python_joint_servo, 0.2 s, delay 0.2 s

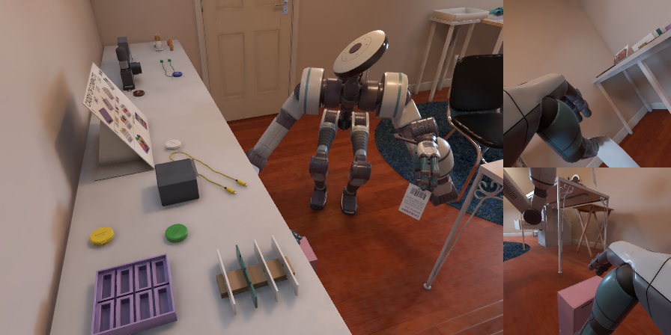R joints 57 33 -13 85 103 -85 -55, 659 -207 279, -37 55 -75, 41 82 40, 119, tips 21 -23 147, 29 131 153, 6 130 154. L joints 75 31 -4 141 15 -88 26, 772 265 753, 64 3 -77, -77 -3 -64, 43, tips 21 -26 153, 30 -90 154, 6 -90 154. Torso joints 18. Base. Camera 1784 -43 1448, -79 -23 -56, -26 96 -2
right.servo_j([1.000, 0.581, -0.221, 1.489, 1.806, -1.482, -0.953])
right.gripper.move(0.119)
right.move_thumb(0.021, -0.023, 0.147)
right.move_index(0.029, 0.131, 0.153)
right.move_middle(0.006, 0.130, 0.154)
left.servo_j([1.314, 0.549, -0.062, 2.459, 0.261, -1.532, 0.459])
left.gripper.move(0.043)
left.move_thumb(0.021, -0.026, 0.153)
left.move_index(0.030, -0.090, 0.154)
left.move_middle(0.006, -0.090, 0.154)
torso.move(0.018)
base.move(0.000, 0.000, 0.000)

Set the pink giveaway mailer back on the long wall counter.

right.servo_j([0.925, 0.613, -0.203, 1.651, 1.735, -1.448, -1.152])
right.gripper.move(0.117)
right.move_thumb(0.021, -0.012, 0.152)
right.move_index(0.030, 0.126, 0.155)
right.move_middle(0.006, 0.126, 0.154)
left.gripper.move(0.044)
left.move_thumb(0.021, -0.026, 0.154)
left.move_index(0.030, -0.089, 0.154)
left.move_middle(0.006, -0.089, 0.154)
